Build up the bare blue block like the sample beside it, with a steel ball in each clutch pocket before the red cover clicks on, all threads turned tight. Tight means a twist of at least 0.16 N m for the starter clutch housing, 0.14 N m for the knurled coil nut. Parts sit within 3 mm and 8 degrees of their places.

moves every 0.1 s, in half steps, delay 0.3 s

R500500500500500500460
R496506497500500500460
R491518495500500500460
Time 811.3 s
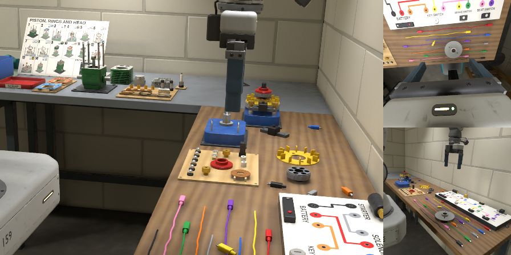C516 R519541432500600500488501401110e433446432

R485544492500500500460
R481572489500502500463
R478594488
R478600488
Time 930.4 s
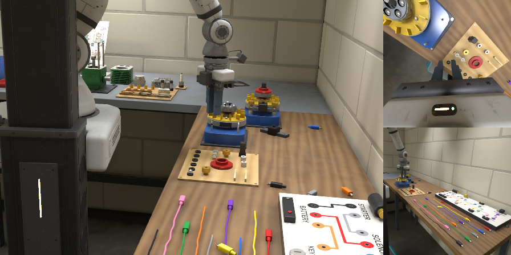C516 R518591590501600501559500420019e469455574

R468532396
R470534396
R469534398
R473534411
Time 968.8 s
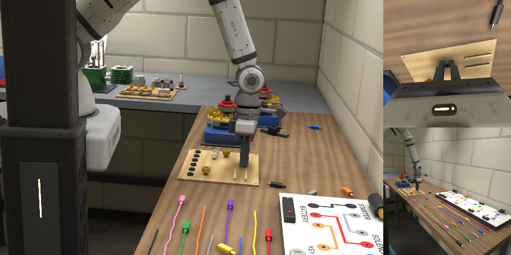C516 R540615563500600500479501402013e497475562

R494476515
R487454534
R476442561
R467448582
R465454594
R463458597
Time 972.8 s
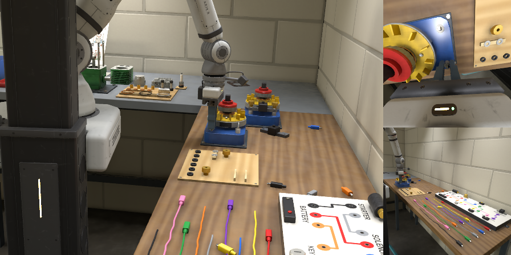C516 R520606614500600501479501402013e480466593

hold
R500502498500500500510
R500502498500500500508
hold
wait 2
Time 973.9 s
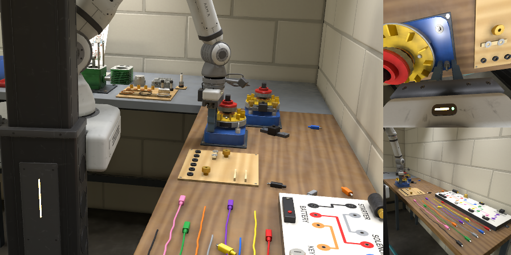C516 R520606614500600500480500402021e480466592

R541414523500464500500
R556426533500464500500
R572448542500462500500
R584468547500462500500
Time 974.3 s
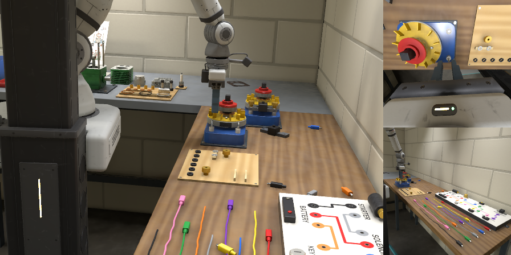C516 R523588617500600501502501400021e471459588

R590490548500462500500
R589502550500464500500
R587516550500464500500
R587524550500462498500
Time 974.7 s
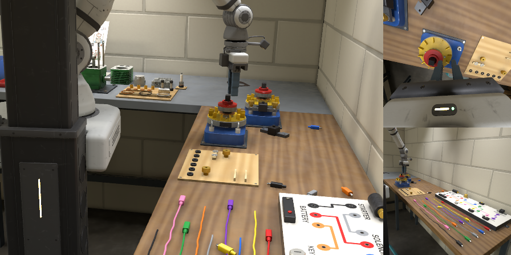C516 R539581626500600501528501404021e476463591

R586534548500462498500
R582542545500462498500
R576552542500464500500
R569560539500464500500
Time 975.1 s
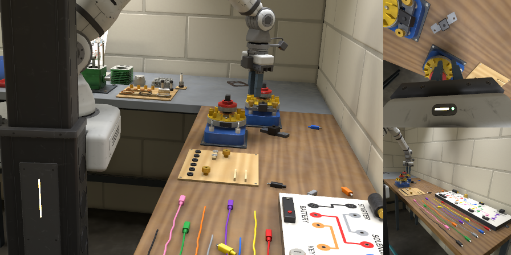C516 R557585636500600501552501414021e489476598

R552564530500468498500
R531562519500474498500
R513550508500484498500
R504536503502490498500
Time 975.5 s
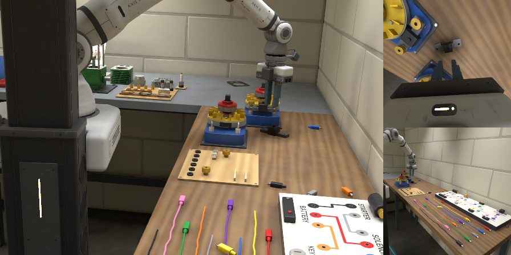C516 R570596644500600500571500430021e499493604

R500518500
hold
R500500498
hold
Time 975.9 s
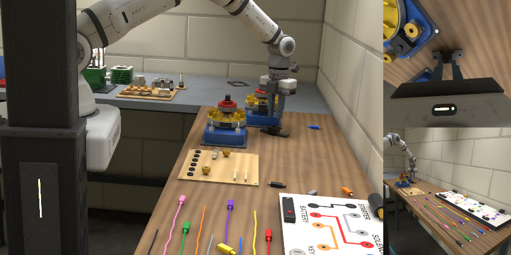C516 R572604645500600501577500436021e502498605

R500500500
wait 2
R500514500498500500519
R500528500
R500542500500502502500
R500544500
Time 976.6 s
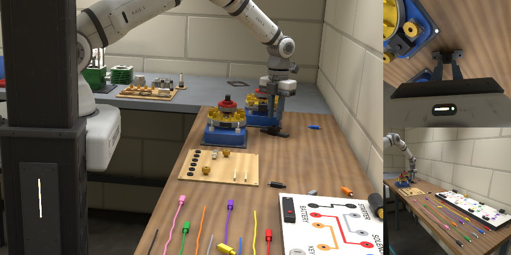C516 R572605645501600501577500436021e502499605

R500534498
R500522500
R500508500
hold
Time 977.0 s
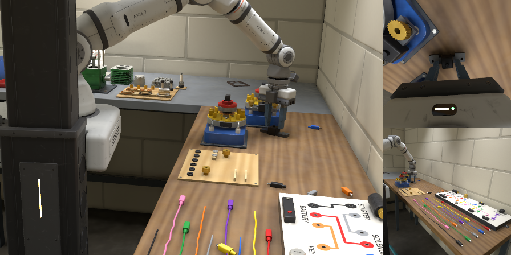C516 R572613645500600500576501435040e504504607

hold
R500500500500500500478
hold
hold
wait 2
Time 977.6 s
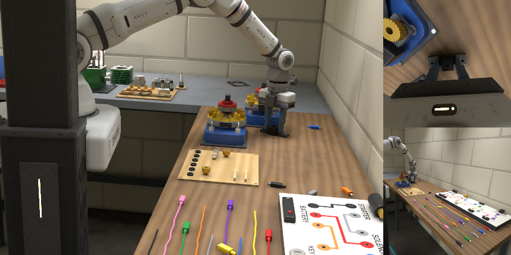C516 R572614645500600501576501435040e505504607

hold
hold
hold
R498468498500494500500
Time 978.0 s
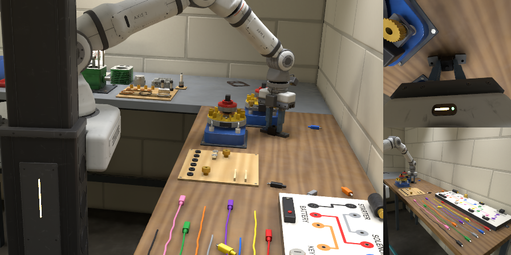C516 R572614645500600501576501436029e505504607

R495436495500490500500
R487402490500484498500
R473396482500480500500
R462396472500478500500
R449404462500478500500
R437416452500478500500
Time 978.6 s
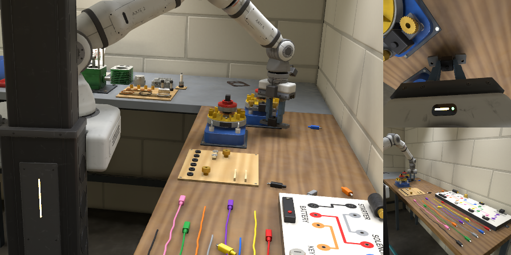C516 R570601643500600501581500442029e499492604

R427428446500478502500
R420444441498478502500
R414458438498478502500
R409476435500476500500
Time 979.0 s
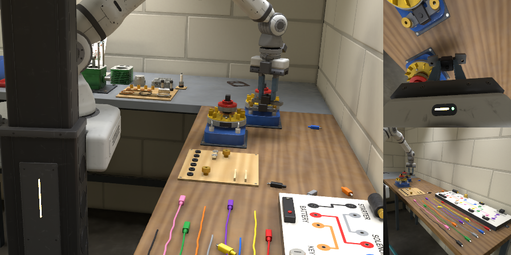C516 R560583635501600501589500455029e488474596

R409496435500476500500
R416526438500478500500
R427552446500480502500
R451566464500482502500
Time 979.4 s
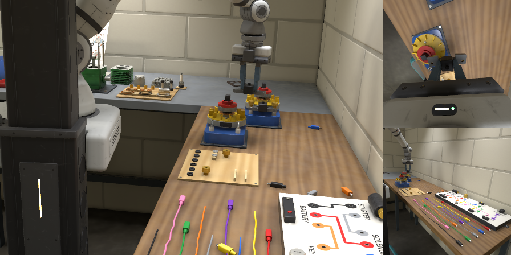C516 R542576623501600501595500470029e474461588

R474566482498484502500
R493556495498488500500
R498542500
R500520500
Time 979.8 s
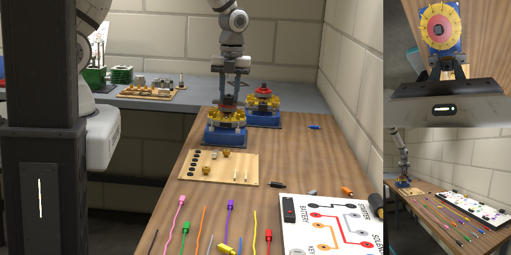C516 R530587613500600501599500483029e474460586

hold
hold
hold
hold
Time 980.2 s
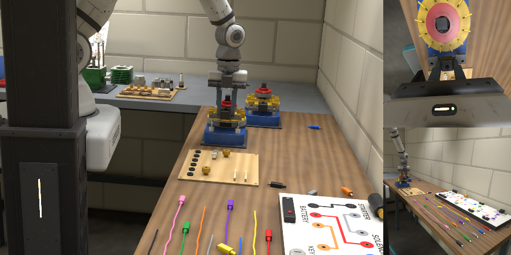C516 R529594613500600500599500487029e477463588

R500500500
R500502500
R500506500
R500508500
R500510500
R500512500
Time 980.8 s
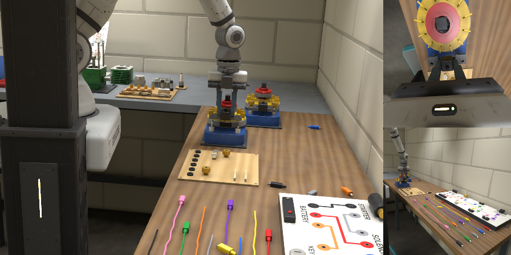C516 R530595613500600500599500487029e478463588

R500512500
R500510500
R500510500
R500510498
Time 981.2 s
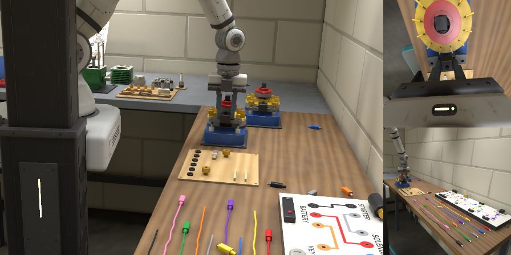C516 R530597613500600500599500487029e479464589

R500512498
R500510500
R500510500
hold
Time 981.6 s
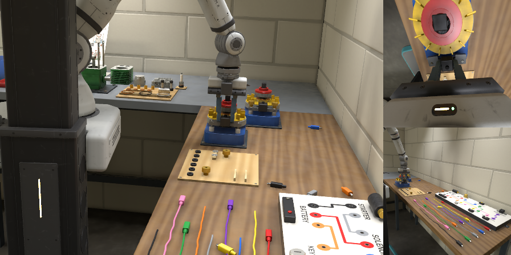C516 R530600613500600500599500487029e481466589

hold
R500498500500500500500
hold
hold
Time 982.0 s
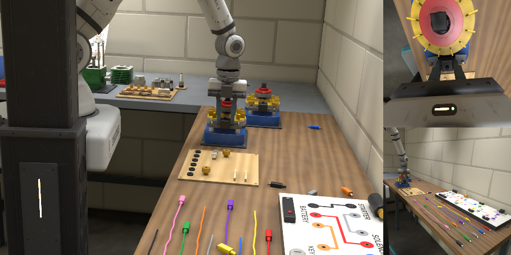C516 R530601613500600500599500487029e482466590

hold
R500500500500500500510
R500500500500500500506
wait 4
R500468500
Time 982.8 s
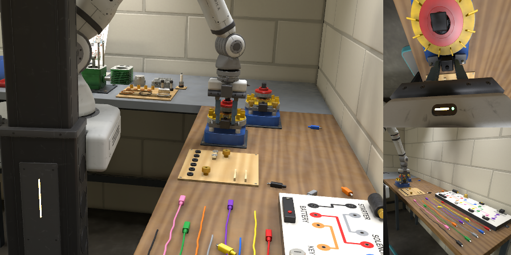C516 R530601613500600500599500487035e482466590

R497442493
R489446466
R480480434
R475520411
R472546407
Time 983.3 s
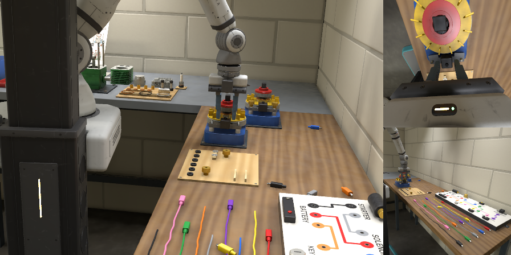C516 R529594612500600500599500487035e476462586

R474556417500500500500
R482552434
R487542455
R490532472
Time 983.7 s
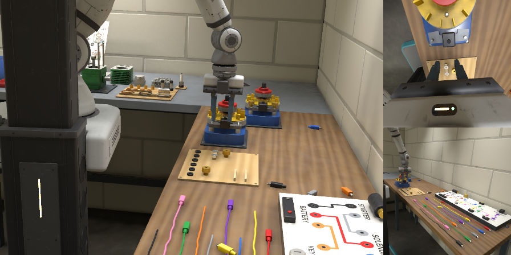C516 R524599595500600500599500487035e479461579

R496516489
R499506496
R500500500
hold
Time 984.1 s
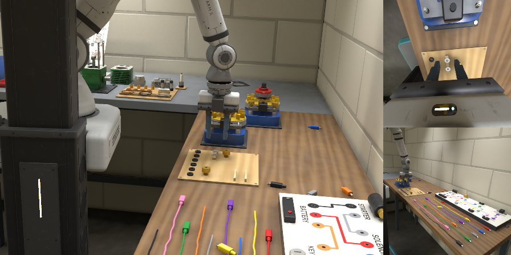C516 R522606587500600500599500487035e483464577

hold
R500522500500500500490
R500542500
R500544500
R502528502
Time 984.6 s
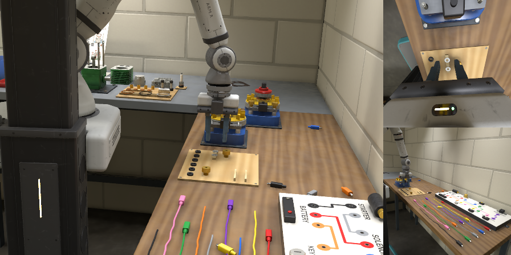C516 R522608586501600500599499487035e484465577

R500512500
R500506500
hold
hold
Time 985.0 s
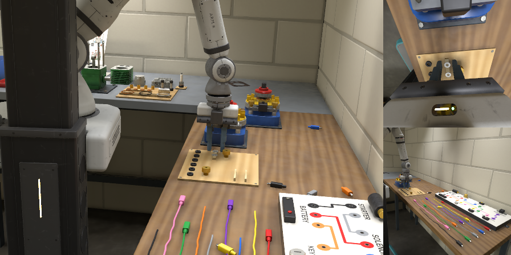C516 R522614587500600500599500487025e489469578

hold
hold
hold
R500498500500500500475
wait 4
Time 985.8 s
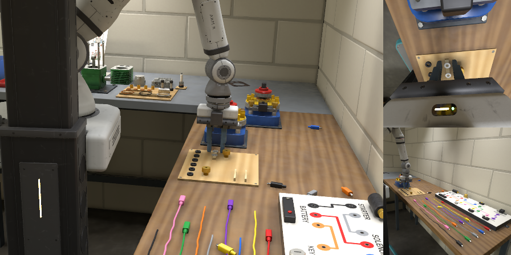C516 R522615587500600500599500487025e489469578

hold
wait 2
R500474500
R499446506
R498426526
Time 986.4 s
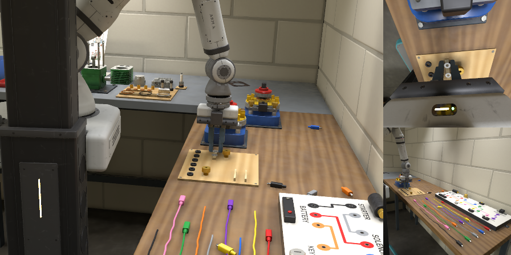C516 R522615587500600500599500487016e489469578

R495426548
R495432568
R494440578
R495452586
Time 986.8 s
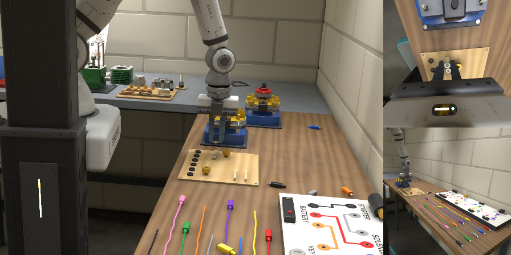C516 R522604590501600500599499487016e479462579

R494468588
R494494576
R495518558
R497530532
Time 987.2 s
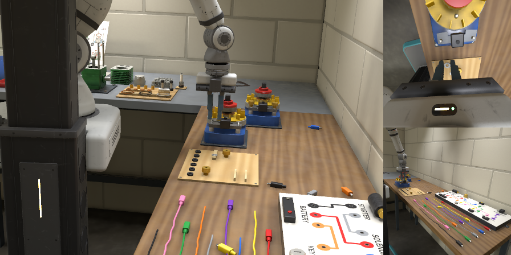C516 R521593606501600500599499487016e471458585

R500530514
R500518502
hold
hold
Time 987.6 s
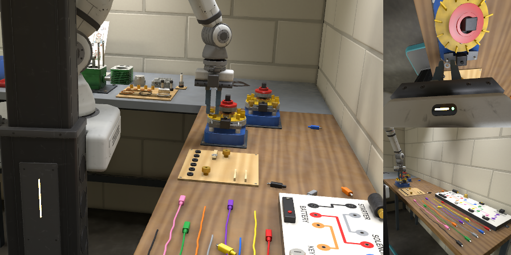C516 R520596616500600500599500487016e474461590

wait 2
R500502500
R500504498
R502508498
R502510500
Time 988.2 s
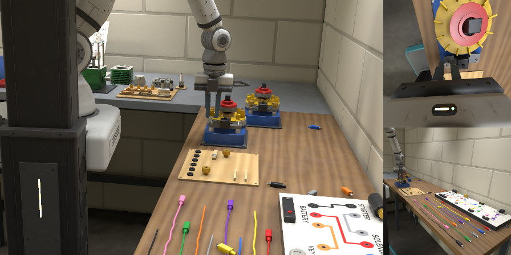C516 R520598616500600500599500487016e474462590

R500512500
R500512500
R500512500
R500510500
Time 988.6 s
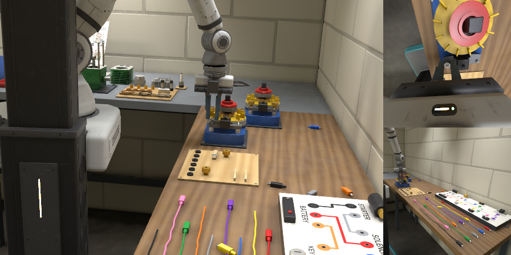C516 R520599616500600500599500487016e476463591

hold
hold
hold
R500500500500500500510
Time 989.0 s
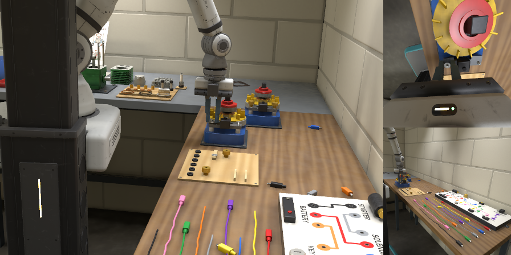C516 R520602616500600500599500487016e477464592

R500500500500500500507
hold
hold
hold
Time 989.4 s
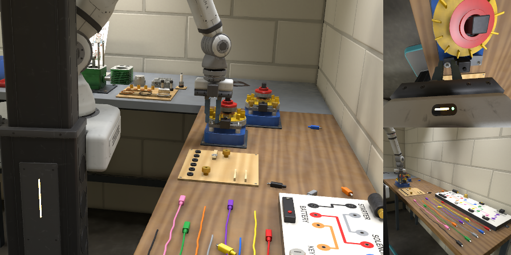C516 R520602616500600500599500487025e477464592

hold
R500470498
R499442492
R500438460
R500460423
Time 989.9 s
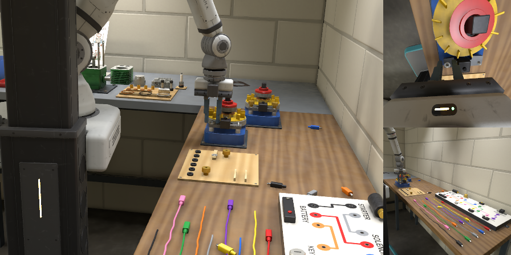C516 R520600616500600500599500487023e476463591

R504494397
R502520393
R502540395
R503548401
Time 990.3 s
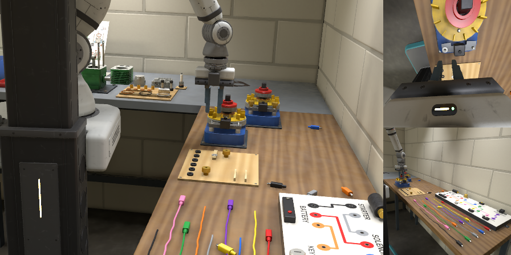C516 R520592603500600501599500487023e471457582

R503548415
R500546433
R501540458
R500532476
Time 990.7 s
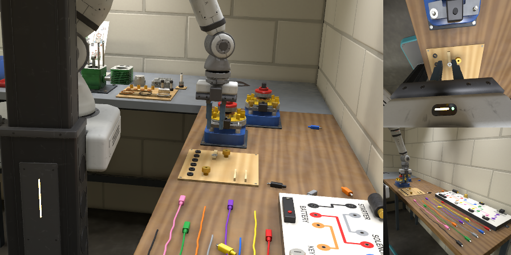C516 R521600583500600501599500487023e478460573

R500518490
hold
hold
R500498500
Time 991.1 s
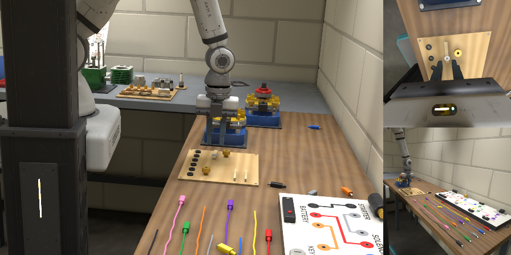C516 R521607577500600500599500487023e483463571

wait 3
R500522500
R500542500
R500546500
R502530500
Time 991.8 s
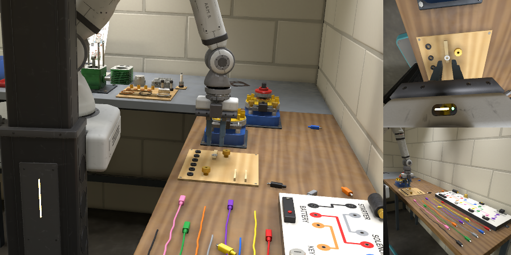C516 R521607577500600500599500487023e484464571

R500514500
hold
hold
hold
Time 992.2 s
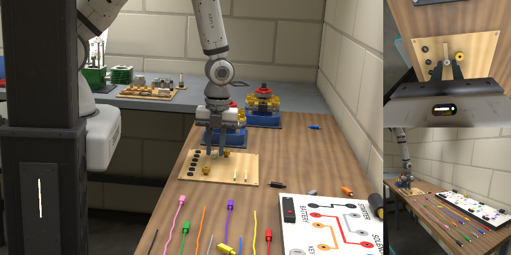C516 R521615577500600500599500487023e490469572

R500498500500500500477
hold
R500500500
hold
hold
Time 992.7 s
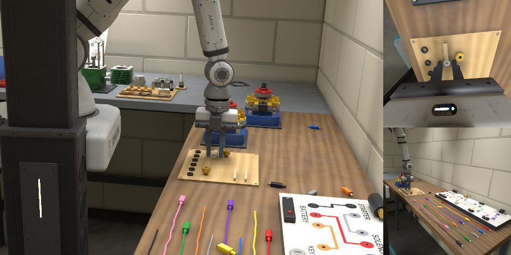C516 R521615577500600500599500487018e490469572

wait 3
R501470504500498500500
R506440513
R522422540500496500500
R536430568500494500500
